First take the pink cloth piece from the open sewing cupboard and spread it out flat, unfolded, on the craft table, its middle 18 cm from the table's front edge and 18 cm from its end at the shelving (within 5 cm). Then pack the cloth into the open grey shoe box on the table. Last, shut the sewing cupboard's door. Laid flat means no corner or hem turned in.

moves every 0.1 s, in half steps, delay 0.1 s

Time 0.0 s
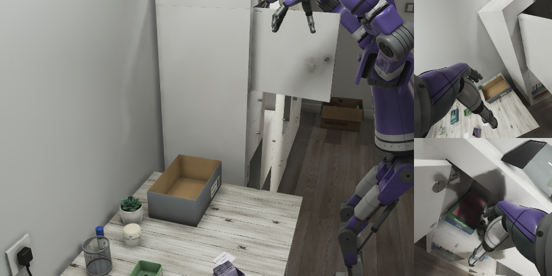C525 R571577703500600500406500533096t515488623i521606624m504606625r487607622e639564745 L570565597500600500594500467096t515512623i521394624m504394625r487393622e639567558

hold
R499508499501498504500t500506501i500494501m500494500r500494500
R496522496504498513500t500511501i500489501m500488500r500488500
R493538496506496523500t500508501i500493501m500488500r500488500
R490550493508494530500t500506500i500495500m500495500r500495500
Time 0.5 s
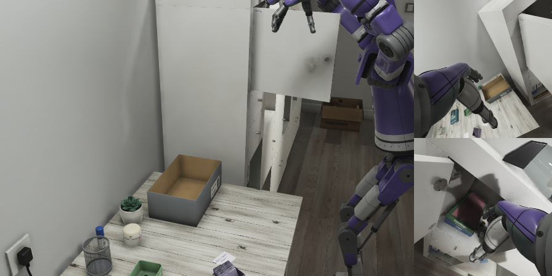C525 R570580703494600502405494532086t515496624i521597626m504598625r488598622e639565747 L570566597500600500594500467096t515512623i521394624m504394625r487393622e639567558

R487558493511494535500i500499500r500497500
R486562492512494537500t500511501i500494501m500498500r500499500
R486564492511492535500t500502500i500498500m500498500
R483562492508492532500t500507500i500497500m500498500
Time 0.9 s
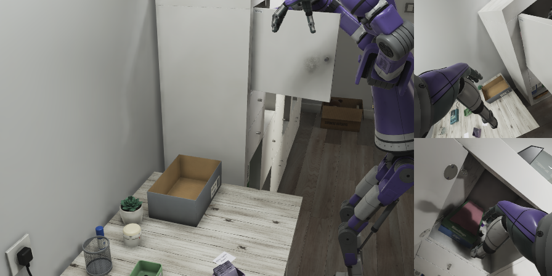C525 R566592702469595509409468526075t515504625i521593626m504594625r488594622e641570755 L570565597500600500594500467096t515512623i521394624m504394625r487393622e639567558

R474560492508494530500t500496499i500501499
R463560492506498525500
R455560492505500521500
R450562494505500521500t500498500
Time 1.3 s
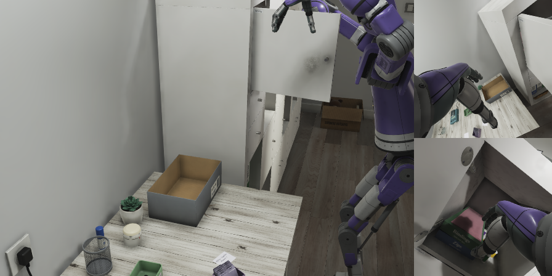C525 R560604700451586513416449521076t515502624i521593625m504593625r488594622e638577758 L570565597500600500594500467096t515512623i521394624m504394625r487393622e639567558

R452558495505500521500
R453560497505500521500
R460550495505500518500
R467542496503500514500
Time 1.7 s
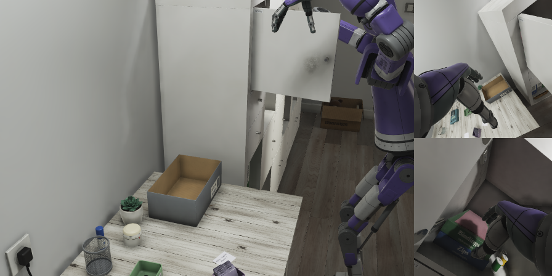C525 R550615700439578515425437519077t515501624i521593625m504593625r488594622e632586756 L570565597500600500594500467096t515512623i521394624m504394625r487393622e639567558

R480526498503500508500
R492512500501500504500
hold
hold
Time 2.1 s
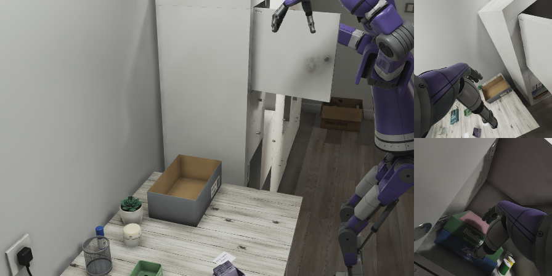C525 R546620699435574517428433518077t515501624i521593625m504593625r488594622e629590754 L570565597500600500594500467096t515512623i521394624m504394625r487393622e639567558

R499500501
R493508502
R487518504
R485522505
R485520505
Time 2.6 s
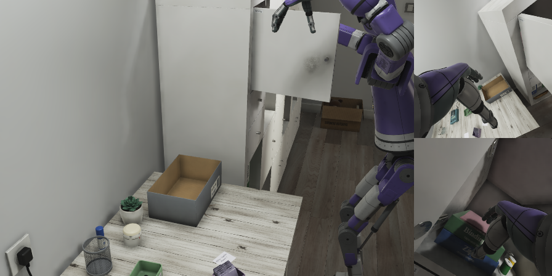C525 R545621700435574517428433518077t515501624i521593625m504593625r488594622e628591754 L570565597500600500594500467096t515512623i521394624m504394625r487393622e639567558

R492514503
hold
R500500500
hold
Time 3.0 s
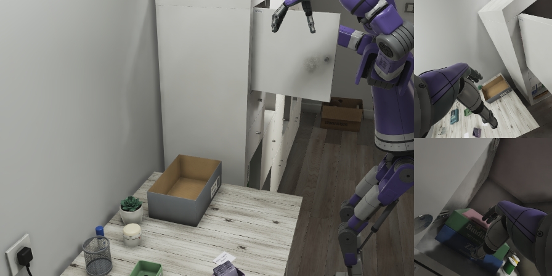C525 R543624700435574517428433518077t515501624i521593625m504593625r488594622e628593754 L570565597500600500594500467096t515512623i521394624m504394625r487393622e639567558

hold
R499502499
R499504499
R499508499
R500510500
R500512500
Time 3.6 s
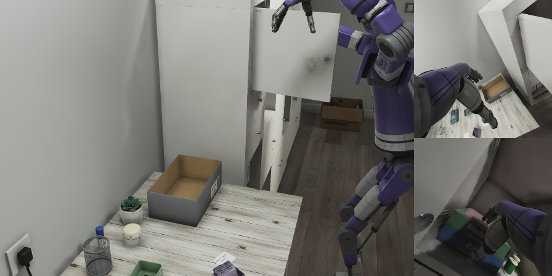C525 R542625700435574517428433518077t515501624i521593625m504593625r488594622e627594753 L570565597500600500594500467096t515512623i521394624m504394625r487393622e639567558

R500510500
R500510500
R500510500
R500512500
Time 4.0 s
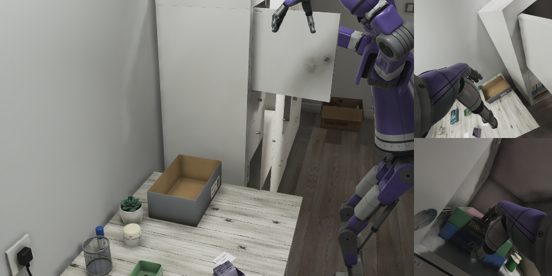C525 R542627700435574517428433518077t515501624i521593625m504593625r488594622e627595753 L570565597500600500594500467096t515512623i521394624m504394625r487393622e639567558

R500500500
hold
Ri500497501
Ri500499500m500498500
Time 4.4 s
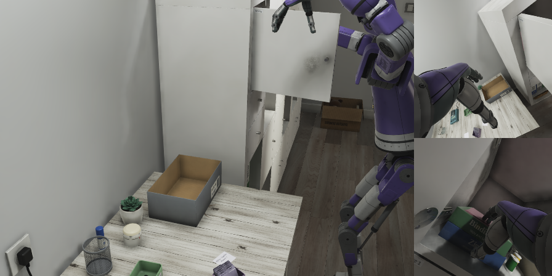C525 R542627700435574517428433518078t515501624i521594625m504594625r488594622e627595753 L570566597500600500594500467096t515512623i521394624m504394625r487393622e639567558

Ri500499500
R499500501i500499500
R500500500m500498500
R511500497
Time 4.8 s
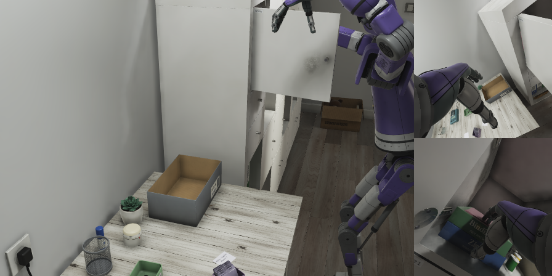C525 R542627700435574517428433518078t515501624i521593625m504593625r488594622e627595753 L570565597500600500594500467096t515512623i521394624m504394625r487393622e639567558

R520500494499500499500i500498500
R527500492
R528502491
R527502490i500499501
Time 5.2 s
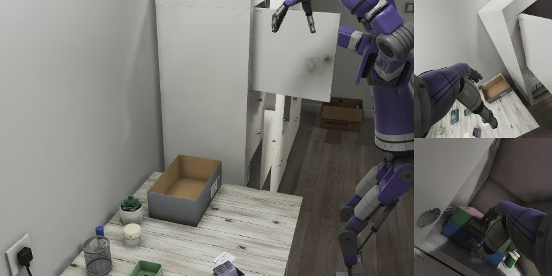C525 R546627699435574516428433519077t515501624i521592625m504593625r488594622e628594754 L570565597500600500594500467096t515512623i521394624m504394625r487393622e639567558

R522502491
R514502494
hold
hold
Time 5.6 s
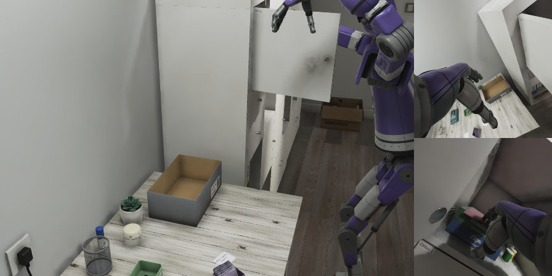C525 R550627697435574516428433519078t515501624i521593626m504593625r488594622e628594754 L570565597500600500594500467096t515512623i521394624m504394625r487393622e639567558

R499502501t500502500i500499500
R497502503501500501500t500506500i500496500m500494500r500495500
R494500503503500506500m500495500
R493500502503500508500t500506500m500495500r500495500e498490493
R493502502503500508500t500505500i500496500m500495500r500495500e498476487
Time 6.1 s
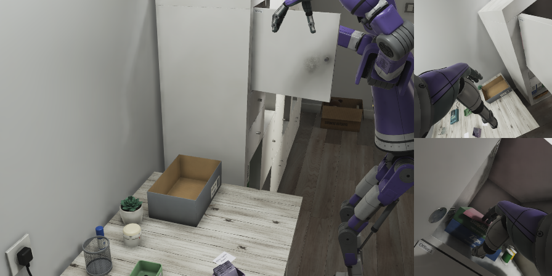C525 R550627697434573517429432518071t515505624i521591626m504591625r488590622e628594754 L570565597500600500594500467096t515512623i521394624m504394625r487393622e639567558

R494500500503500508500t500505500i500496500m500495500r500495500e500462480
R493500502503500508500t500505500i500496500m500495500r500495500e501454476
R493498502502500510500t500505500i500496500m500495500r500495500e501452470
R493500502502500510500t500504500i500496500m500495500r500495500e502448469
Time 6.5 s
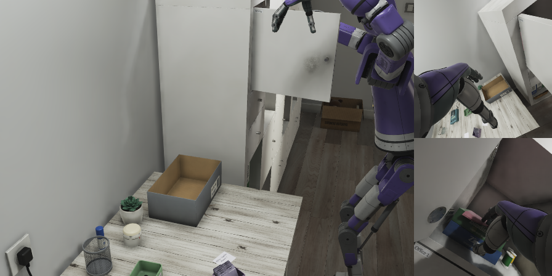C525 R549627698429568518434427516061t515511624i521587626m504586625r488584622e628587751 L570565597500600500594500467096t515512623i521394624m504394625r487393622e639567558

R496498501503500508500t500504500i500496500m500495500r500495500e502452466
R496498501503500508500t500503500i500496500m500495500r500495500e501458462
R496498501503500508500t500504500i500496500m500495500r500495500e502460463
R496498501502500510500i500495500m500495500r500495500e499468460
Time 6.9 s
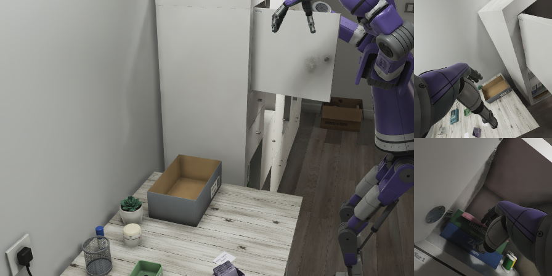C525 R547626698424563519439422515051t515516624i521583626m504581625r488578622e628578744 L570565597500600500594500467096t515512623i521394624m504394625r487393622e639567558

R496498501502502510500t500503500i500495500m500495500r500495500e499470460
R497496500503502508500t500503500i500495500m500495500r500495500e499474460
R499496499503500508500t500503500i500494500m500495500r500495500e501474459
R500496500503500508500t500503500i500494500m500495500r500495500e501480465
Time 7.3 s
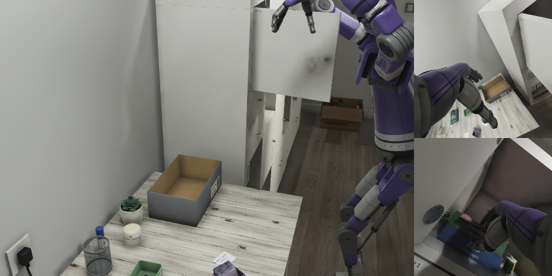C525 R546625698420557521445418514042t515519624i521577626m504575625r488573622e628572736 L570565597500600500594500467096t515512623i521394624m504394625r487393622e639567558

R500496500502500510500t500503500i500494500m500495500r500495500e499484466
R500496500500500508500t500504500i500494500m500495500r500494500e499488469
R500494500501500504500t500504500i500494500m500495500r500494500
R500496500501500501500t500504500i500494500m500495500r500494500
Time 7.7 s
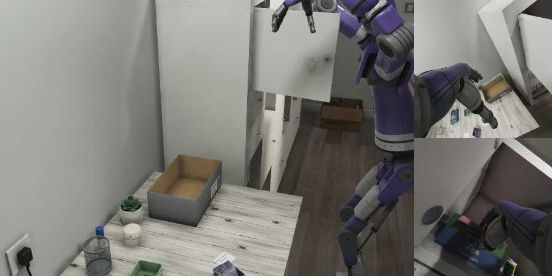C525 R546624698417551521450414513032t515523624i521569626m504569625r488566622e628568729 L570565597500600500594500467096t515512623i521394624m504394625r487393622e639567558

R500492500t500504500i500493500m500495500r500494499
R500494500t500504500i500493500m500495500r500494500
R500494500t500504500i500493499m500495500r500494500
R501494499t500504500i500493499m500495500r500495500e502500507
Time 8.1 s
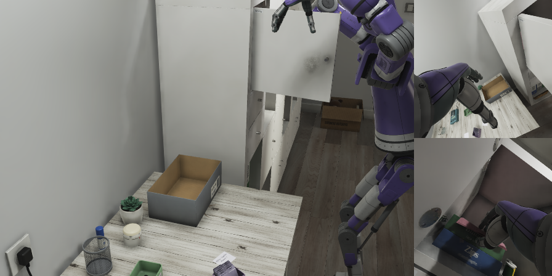C525 R546623698416551521451414512021t515527624i521562626m504563625r488560622e628567728 L570565597500600500594500467096t515512623i521394624m504394625r487393622e639567558

R501494499t500504500i500493499m500495500r500494499e500504511
R500494500t500505500m500495500r500494500e500504511
R497496500t500505500i500495500m500495500r500495500
R497496500t500505500i500496500m500495500r500495500
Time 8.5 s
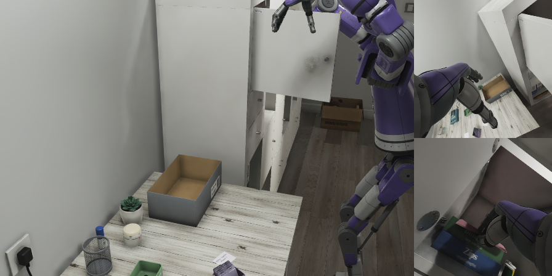C525 R546622698416551522451414512009t515532624i521555625m504557626r487553622e629567730 L570565597500600500594500467096t515512623i521394624m504394625r487393622e639567558

Rt499505500i500495500m500494500r500496500
R500498500t499505500i500495499m500494500
Rt500506500i500495499m500494500
Rt500507500m500494499
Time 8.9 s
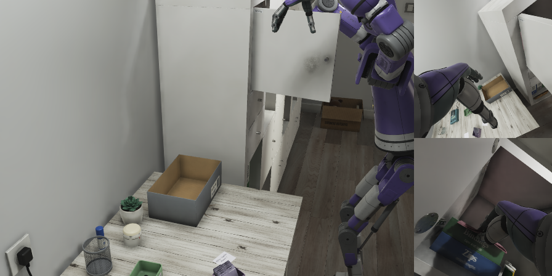C525 R546621698416550521451414512000t515536625i521551626m504552627r487548622e629567730 L570565597500600500594500467096t515512623i521394624m504394625r487393622e639567558

Rt501510497i499494498m500495497
Rt502524490i498485494m501490494
Rt504536482i497477489m502486492
Rt505540479i497476488m502485492
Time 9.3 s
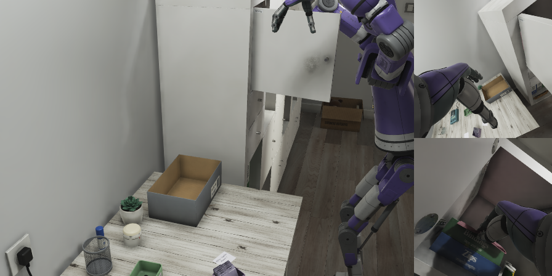C525 R546621698416550521451414512000t515537626i521551626m503551627r487547622e629567730 L570566597500600500594500467096t515512623i521394624m504394625r487393622e639567558

hold
R499504501
hold
hold
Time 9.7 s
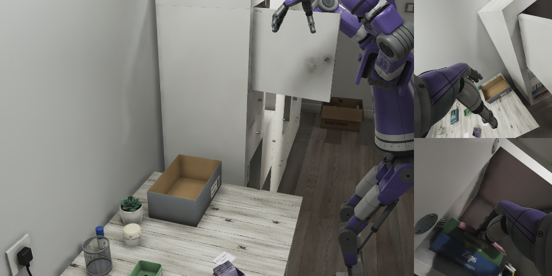C525 R546621698416550522451414512000t513540624i522549625m502551627r487547622e629567730 L570565597500600500594500467096t515512623i521394624m504394625r487393622e639567558

R506500497m503485492
R517494494e503502514
R528488491t507537480e505506524
R535482489e508504530
R541478486497496492500e520490531
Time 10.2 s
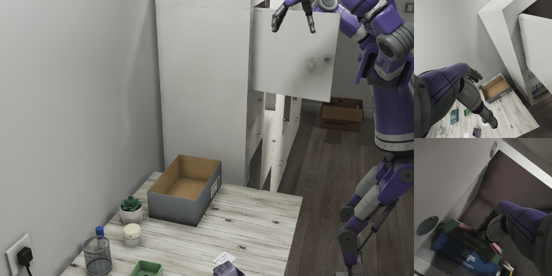C525 R549619697416551522451414512000t513540624i522549625m504551627r487547622e630567732 L570566597500600500594500467096t515512623i521394624m504394625r487393622e639567558

R546474484495492479500e534484549
R548476485494490475500e539484554
R542478488494488475500
R528486491495492482500
